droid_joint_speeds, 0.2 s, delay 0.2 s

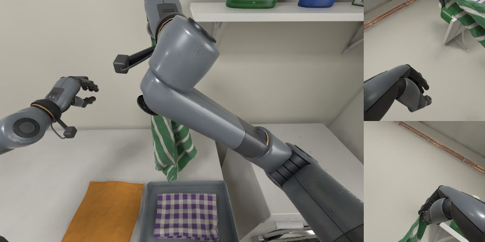R joints 63 13 -43 116 -11 -81 53, 543 122 1493, 77 29 -57, 53 20 82, 0, tips 14 43 124, 24 50 125, 6 53 126, -13 47 121. L joints 117 131 -140 124 -68 -19 153, 543 364 1300, 78 -5 -63, -63 6 -78, 15, tips 17 -31 124, 25 -63 125, 6 -62 125, -14 -62 121. Torso joints 836. Base. Head 7 43. Camera 132 10 1596, 73 9 -68, 12 -99 0

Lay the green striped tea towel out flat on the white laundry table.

[-0.03, 0.01, -0.02, 0.01, -0.03, 0.01, 0.01, 1.00, 0.000, 0.000, 0.000, 0.000, 0.000, 0.000, 0.000, 0.000, 0.000, 0.000, 0.000, 0.000, -0.11, -0.09, 0.03, 0.03, 0.07, -0.12, -0.03, 0.74, 0.000, 0.009, 0.000, 0.001, -0.012, 0.000, 0.000, -0.010, 0.000, -0.001, -0.011, 0.000, 0.013, 0.000, 0.000, 0.00, 0.00, 0.00]
